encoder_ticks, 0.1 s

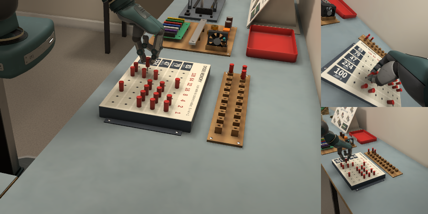R joints 12 1 135 7 0, 487 -72 70, 1 0 -100, 98 -20 1, 0, tips 15 37 124, 16 57 125, 7 44 63. Torso joints 485. Camera 631 -936 447, -11 86 -51, 99 15 4
2180,2063,3581,2124,2049,0,15,37,124,16,57,125,7,44,63,485

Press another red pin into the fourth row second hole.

2180,2064,3580,2124,2049,0,16,51,119,18,43,120,7,44,63,485
